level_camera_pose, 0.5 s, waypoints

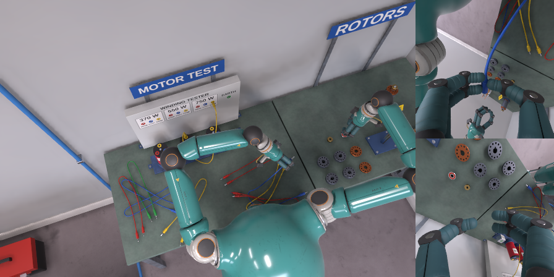R 525 1277 640, -22 98 3, -45 -7 -89, 22, tips 0 -20 129, 12 19 131, -12 19 131. L 255 1250 474, 64 75 -18, -37 50 78, 4, tips 0 12 130, 12 -8 130, -12 -11 131. Base. Camera 1548, -5 90 43, 100 5 0
R631819410478598503455493411022t500500500i500500500m500500500 L564813369564575482463550578004t500500500i500500500m500500500 B500500500

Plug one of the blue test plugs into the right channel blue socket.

R631819410479598503455493411022 L552775370585546475468583546000t500485490i500510494m500514492
